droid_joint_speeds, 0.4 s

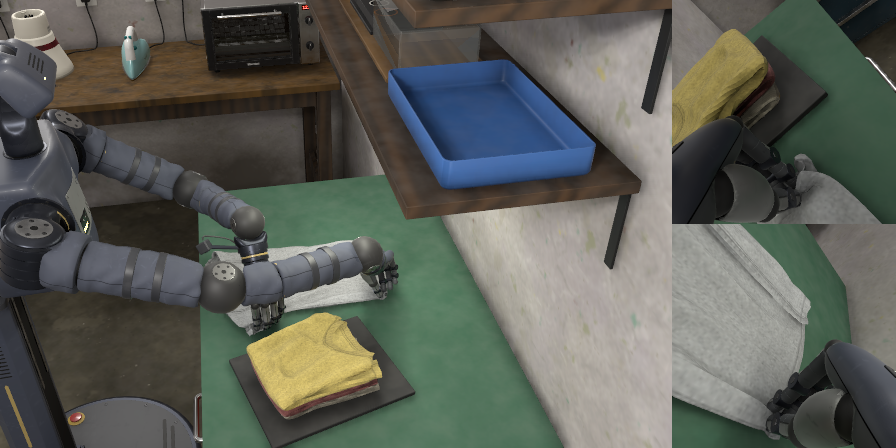R joints 74 15 -76 36 106 -53 -76, 735 -96 817, 27 0 -96, 20 98 5, 0, tips 15 37 126, 21 51 126, 4 50 125, -13 47 121, -27 48 110. L joints 54 6 -67 89 61 -68 -14, 452 -146 817, 0 0 -100, -11 99 0, 0, tips 14 -39 126, 22 -51 126, 4 -51 126, -12 -48 122, -28 -49 109. Torso joints 633. Base. Camera 387 -1309 1856, 17 81 -56, 98 -22 -2

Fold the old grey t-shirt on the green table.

[0.01, 0.01, 0.00, 0.02, -0.01, 0.00, 0.02, 1.00, 0.004, 0.014, -0.009, -0.001, -0.007, -0.003, 0.001, -0.003, -0.002, 0.000, 0.000, 0.000, 0.000, 0.000, 0.000, 0.01, 0.01, 0.01, 0.01, 0.01, -0.01, 0.01, 1.00, 0.003, -0.030, -0.014, -0.003, 0.016, -0.007, 0.000, 0.012, -0.004, 0.000, 0.000, 0.000, 0.000, 0.000, 0.000, 0.000, 0.000, 0.000, 0.000]
